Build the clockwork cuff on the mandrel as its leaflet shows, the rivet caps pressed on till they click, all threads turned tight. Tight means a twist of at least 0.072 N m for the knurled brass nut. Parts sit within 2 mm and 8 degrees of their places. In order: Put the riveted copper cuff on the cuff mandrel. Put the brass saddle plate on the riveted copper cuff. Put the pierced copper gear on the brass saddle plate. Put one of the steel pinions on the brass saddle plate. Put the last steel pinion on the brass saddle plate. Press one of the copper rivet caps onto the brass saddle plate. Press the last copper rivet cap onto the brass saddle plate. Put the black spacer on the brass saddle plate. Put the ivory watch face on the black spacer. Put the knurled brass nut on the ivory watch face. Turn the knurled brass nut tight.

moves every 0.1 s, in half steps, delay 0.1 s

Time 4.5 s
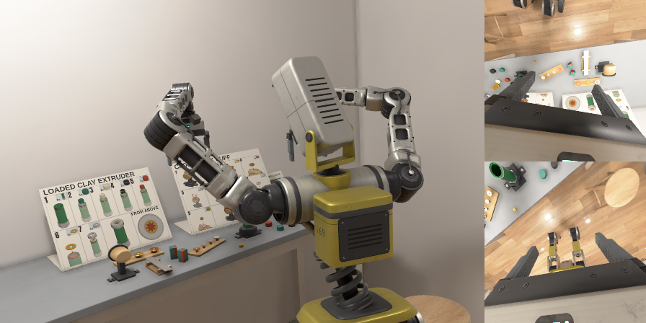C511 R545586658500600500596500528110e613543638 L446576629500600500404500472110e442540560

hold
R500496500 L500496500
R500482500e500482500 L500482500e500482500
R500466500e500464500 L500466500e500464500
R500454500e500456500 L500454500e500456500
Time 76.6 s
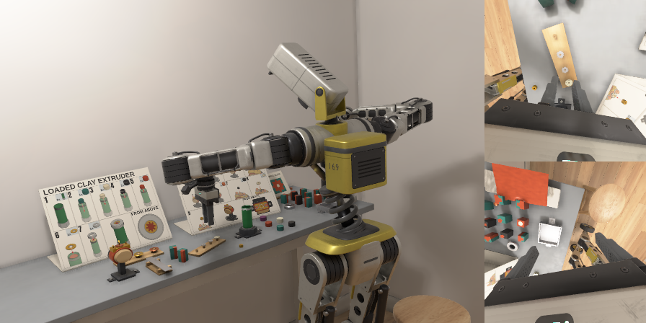C511 R597617750500600500589500454110e664561724 L454643670500600500455500589028e441575600

L500530500
L500514500
hold
hold
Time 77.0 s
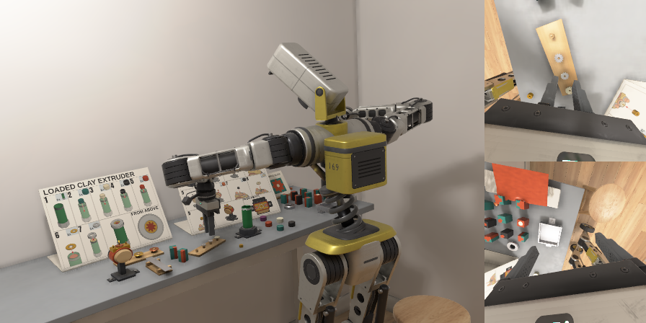C511 R597617750500600500589500454110e664561724 L454651670500600500456500590028e441577602

L499518498
L499536498
L499536498
L499524498
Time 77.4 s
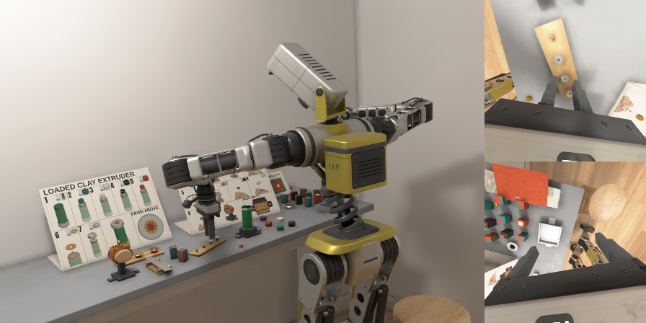C511 R597617750500600500589500454110e664561724 L453655670500600500456500590028e441578602

L499512498
hold
hold
L500500500502500499472
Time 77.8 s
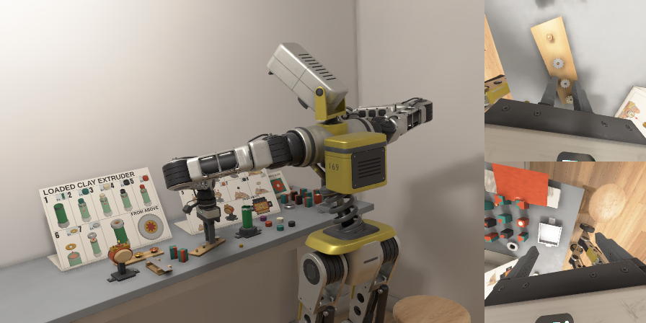C511 R597617750500600500589500454110e664561724 L453658670500600500456500590028e441579603

hold
hold
hold
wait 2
L500478500
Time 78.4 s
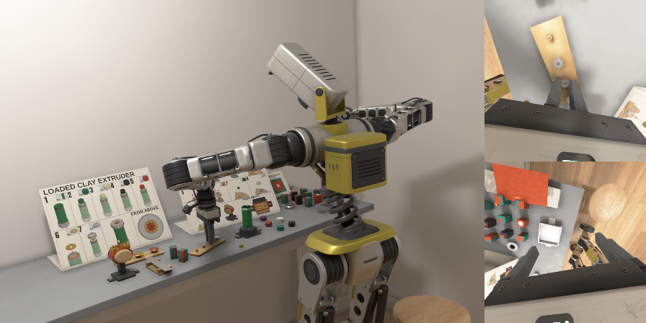C511 R597617750500600500589500454110e664561724 L453658670500600501456500590016e441579602

L500454500
L496432498500498500500
L493418493500496500500
L481410484500494500500
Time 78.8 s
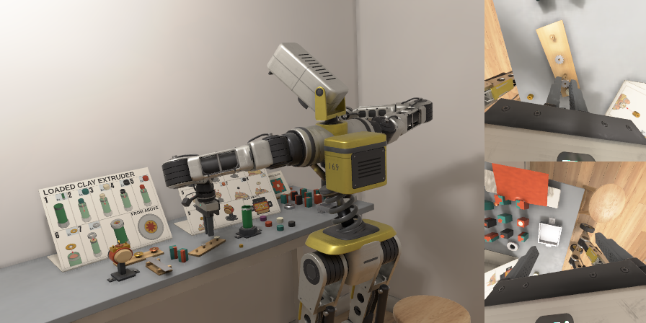C511 R597617750500600500589500454110e664561724 L453649669500600501455499589016e441576600

L466412472498494501500
L451426461497494500500
L437442451499494498500
L428462445500494500500
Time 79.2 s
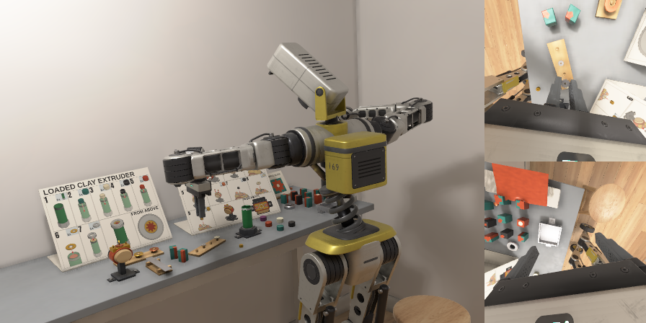C511 R597617750500600500589500454110e664561724 L446630664500600500451500587016e444572591

L424476441500494500500
L420488438500494500500
L419498437
L419500437500496503500
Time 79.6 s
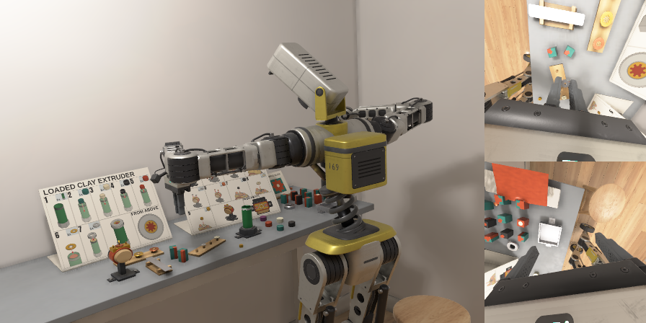C511 R597617750500600500589500454110e664561724 L429624651501600501447500585016e449570581

L419500437500494503500
L419500437498494501500
L419502437500494500500
L420500438500494500500
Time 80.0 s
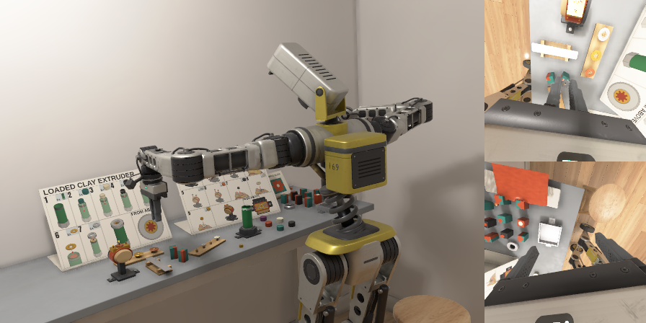C511 R597617750500600500589500454110e664561724 L411624637500600501444500583016e451569577

L424500441498496501500
L434502451498496501500
L449504462
L467508477500498503500
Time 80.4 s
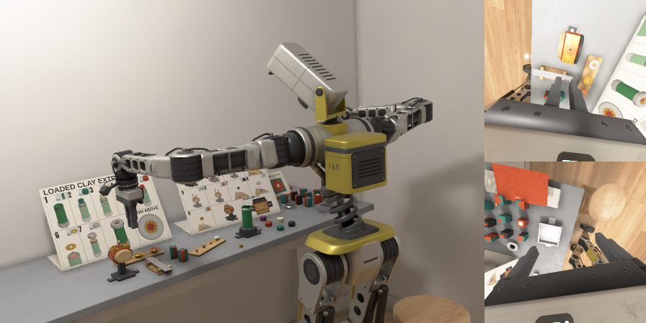C511 R597617750500600500589500454110e664561724 L395624624501600500441500581016e450569578

L482514488
L494520495500498500500
L499520498
L500512500
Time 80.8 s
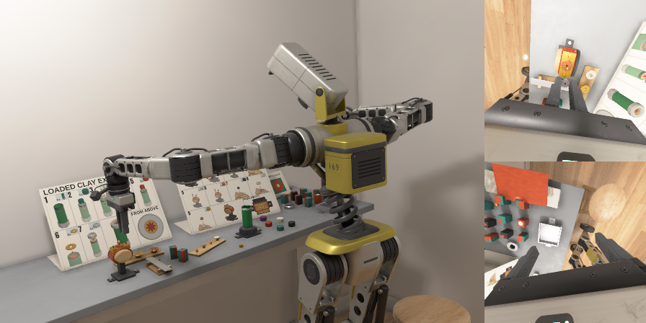C511 R597617750500600500589500454110e664561724 L390627621500600500441499580016e450569580

hold
hold
L500512500
L502526499
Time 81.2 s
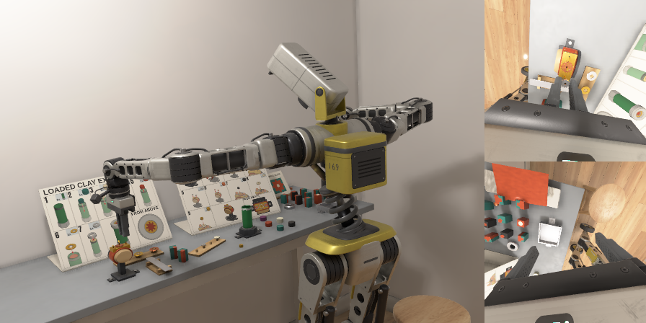C511 R597617750500600500589500454110e664561724 L390629621500600501440500580016e449569580

L502526499
L500518500498502501500
L501512502
L501510502500500500500
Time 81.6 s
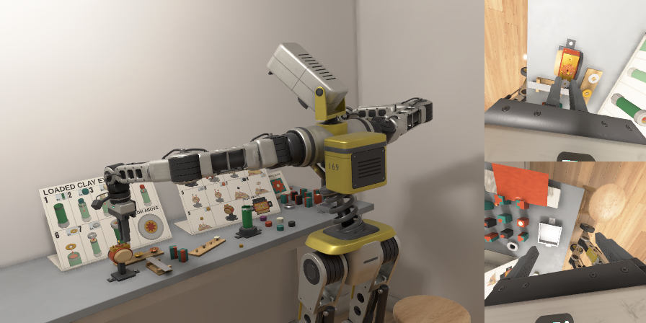C511 R597617750500600500589500454110e664561724 L390634621500600500440500580016e449569580

L500506500
hold
hold
L500506500
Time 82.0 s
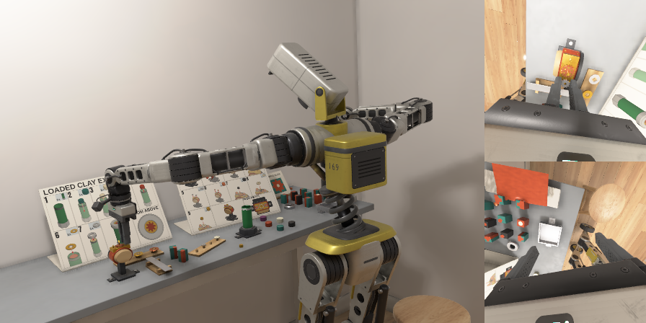C511 R597617750500600500589500454110e664561724 L390635621500600500440500580016e449569580

L500510500
hold
hold
hold
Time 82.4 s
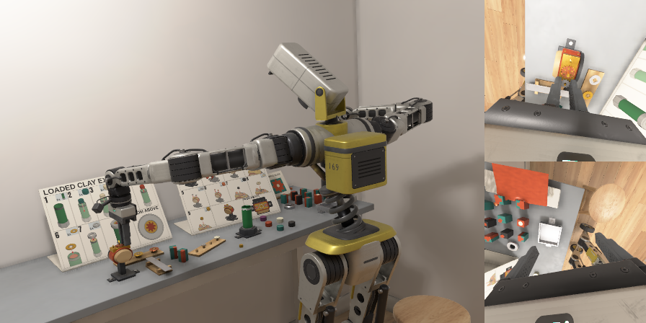C511 R597617750500600500589500454110e664561724 L390636621500600500440500580016e449570580

L500502500500500500510
L500502500500500500509
hold
hold
L499490498
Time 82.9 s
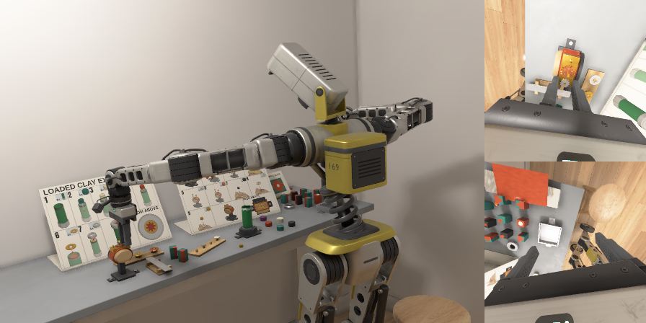C511 R597617750500600500589500454110e664561724 L390636621500600500440500580025e449570580

L499468498
L500452500500500500504
L503450500
L511460509500502500500
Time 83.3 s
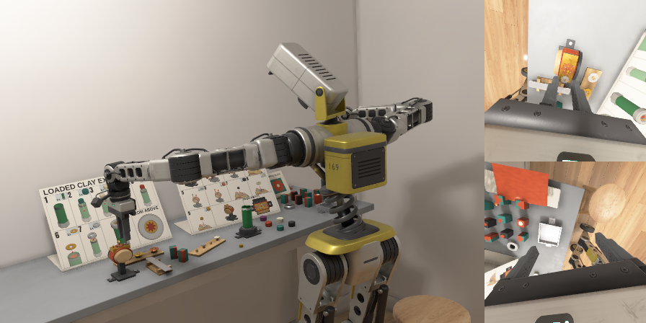C511 R597617750500600500589500454110e664561724 L390631621500600500440500580029e450569580

L527476521
L545488532500504500500
L563496544500506500500
L575500555500506500500
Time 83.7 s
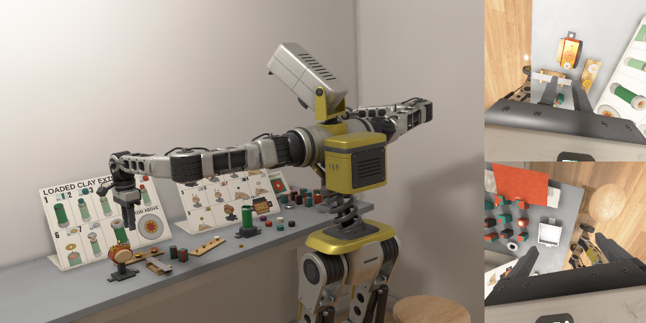C511 R597617750500600500589500454110e664561724 L394625624500600500441500581029e451568578

L581502560500506500500
L584502561500506497500
L586500560500506497500
L584500561
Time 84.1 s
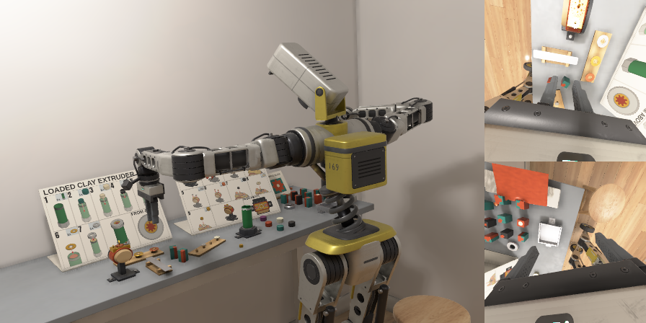C511 R597617750500600500589500454110e664561724 L414624637499600500446500584029e452567576

L584502561500506500500
L585506563500508500500
L584512561500506497500
L578524556500506497500
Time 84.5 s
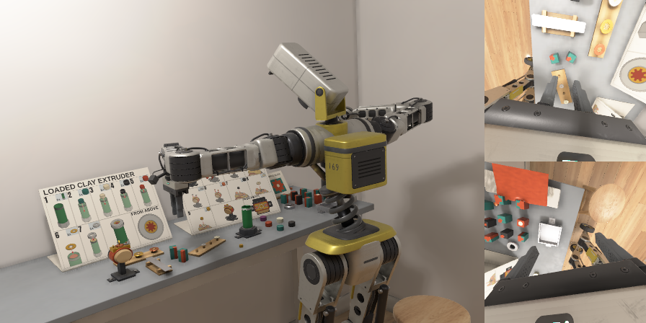C511 R597617750500600500589500454110e664561724 L432625651499600500450500586029e449569581

L566538546500506500500
L548554534500506500500
L525570519
L510576508502504499500
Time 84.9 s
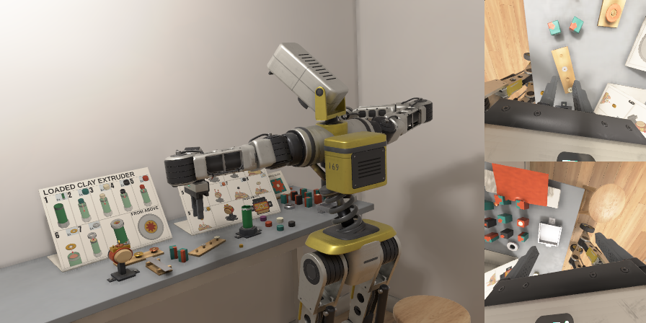C511 R597617750500600500589500454110e664561724 L447633661499600499454500589029e445573589

L501570502
L500556500500502500500
L500538500500502500500
L500520500
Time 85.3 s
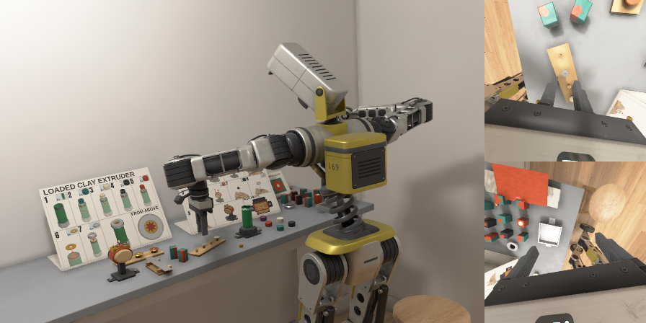C511 R597617750500600500589500454110e664561724 L448647662500600500455500589029e444576592

hold
hold
hold
L499518498e497496502
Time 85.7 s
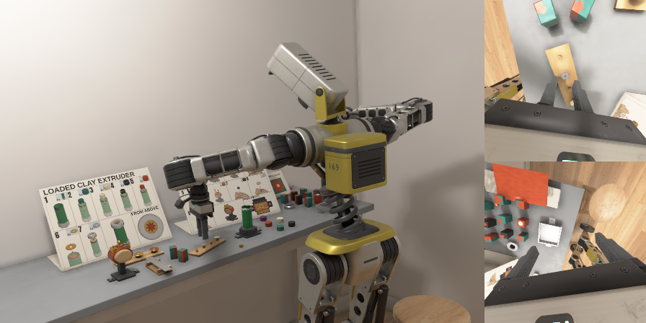C511 R597617750500600500589500454110e664561724 L448651662500600500456500590029e444577592

L498536497
L497536500
L499526498
L500512500
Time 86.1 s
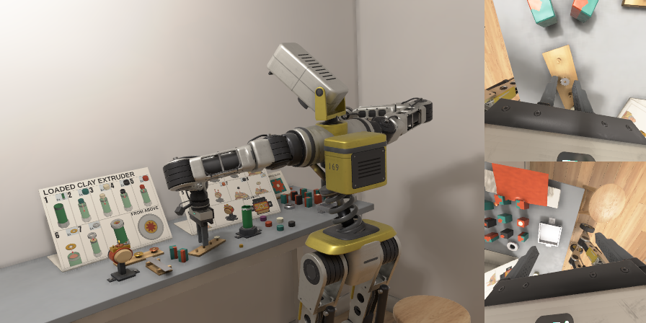C511 R597617750500600500589500454110e664561724 L448656661500600500456500590029e443577594

hold
hold
L500500500500500500471
hold
hold
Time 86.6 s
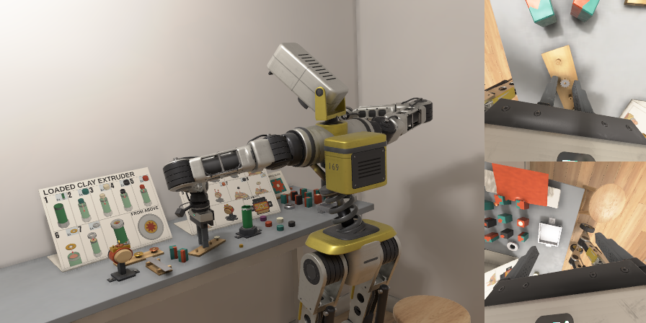C511 R597617750500600500589500454110e664561724 L448658661500600500456500590029e443577594

hold
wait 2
L500478500
L499454498
L496430498500498500500
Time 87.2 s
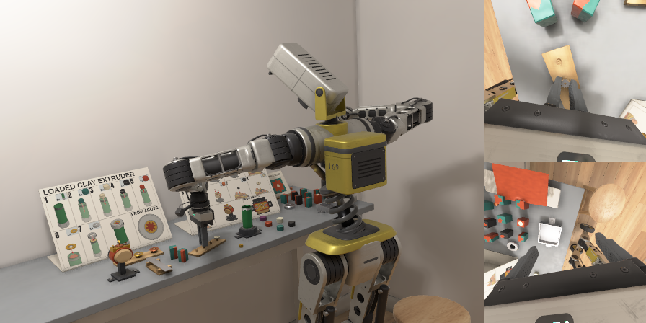C511 R597617750500600500589500454110e664561724 L448656662500600500456500590016e443577594

L491416494500496500500
L479410483500494500500
L464414474499494498500
L448426463499494498500
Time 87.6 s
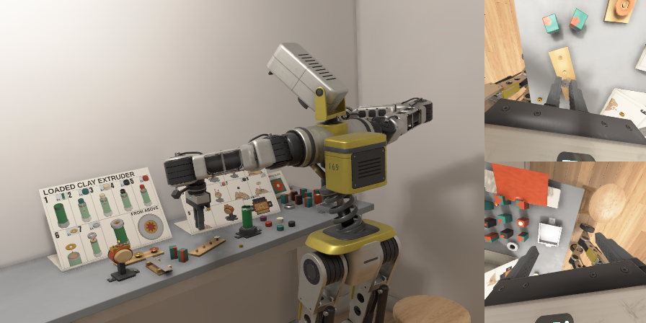C511 R597617750500600500589500454110e664561724 L445639660499600500453499588016e445573588

L434442454500494500500
L425462445500494500500
L418478442500494500500
L416490442500494500500
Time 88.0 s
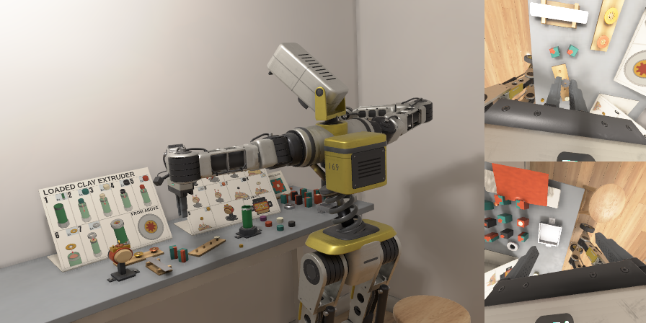C511 R597617750500600500589500454110e664561724 L432626650500600500449500586016e449569580

L416496439498496501500
L416500439500496503500
L416500439500494503500
L414500440498494501500
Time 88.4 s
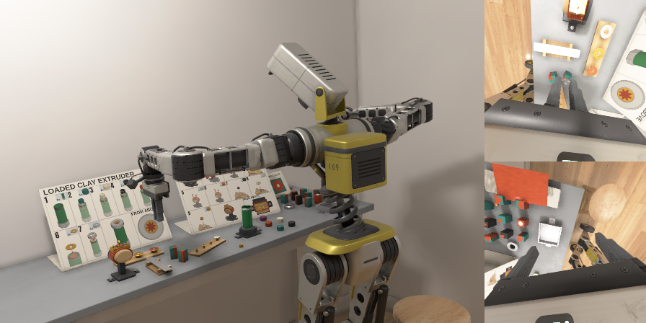C511 R597617750500600500589500454110e664561724 L413624637500600500446500584016e452567576

L416500442500494500500
L418500442
L421500443500496503500
L430502452498496501500
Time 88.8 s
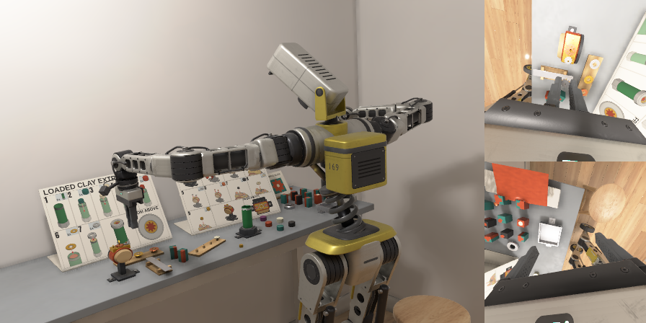C511 R597617750500600500589500454110e664561724 L395624624501600501443500582016e450568578

L445504463498496501500
L464510476
L481514487500498503500
L492518496
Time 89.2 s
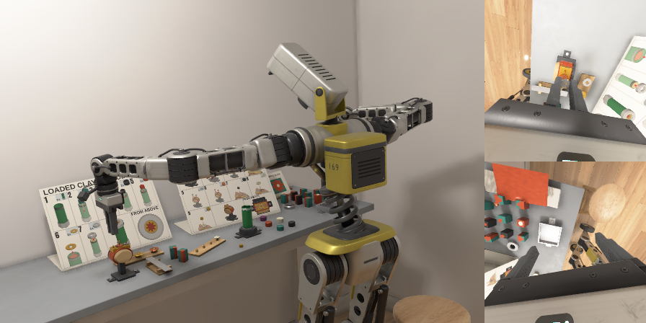C511 R597617750500600500589500454110e664561724 L383625616501600500441500580016e447570584

L497520500
hold
L501504502
hold
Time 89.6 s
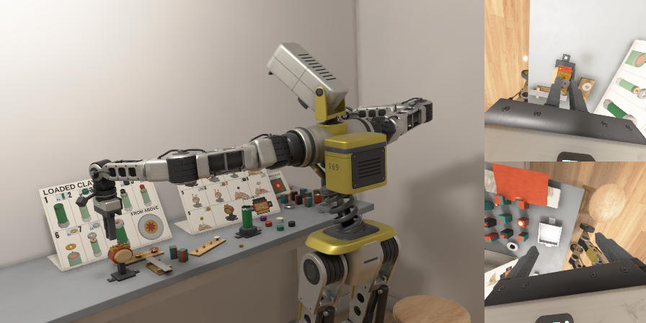C511 R597617750500600500589500454110e664561724 L381629614500600500440500580016e447570584

hold
L502514499
L503526498499498498500
L503524498
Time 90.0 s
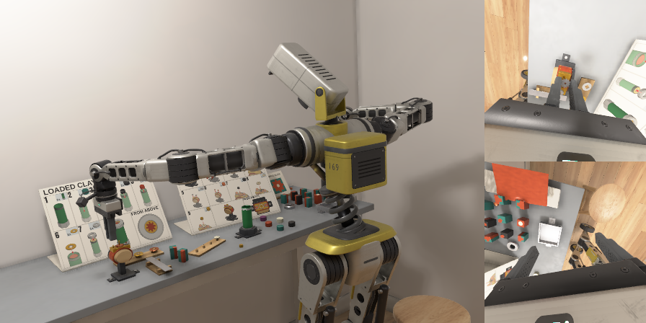C511 R597617750500600500589500454110e664561724 L382630615500600500440500580016e447570584

L502518499
L500514500
L500512500
hold
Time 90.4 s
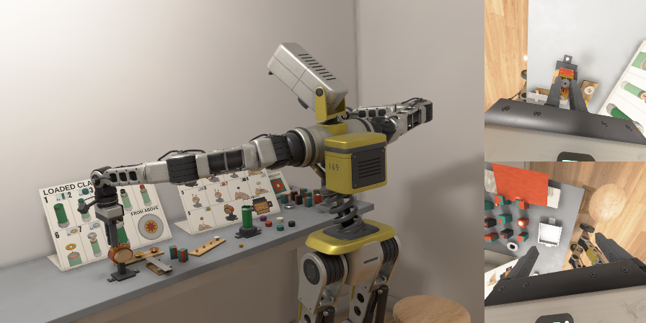C511 R597617750500600500589500454110e664561724 L382634614500600500440500580016e447571584

L500502500
hold
hold
L500506500
L500510500
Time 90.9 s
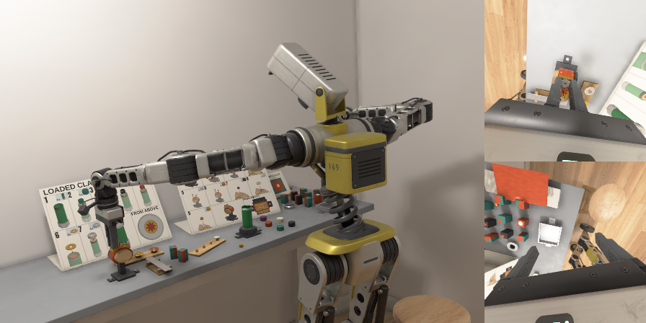C511 R597617750500600500589500454110e664561724 L382635614500600500440500580016e447571585

hold
hold
L500502500500500500510
L500502500500500500509
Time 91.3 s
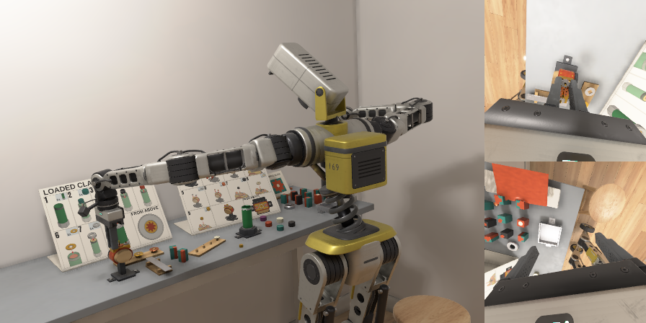C511 R597617750500600500589500454110e664561724 L382636614500600500440500580016e447571585

hold
hold
L500498500
L500480500
L500458500
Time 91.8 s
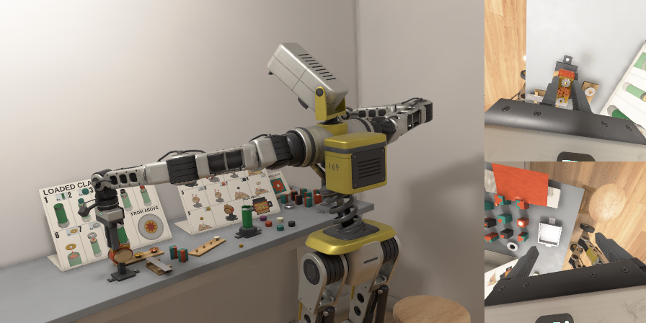C511 R597617750500600500589500454110e664561724 L382636614500600500440500580025e447571585

L501450502
L505454504
L519466513
L537478528
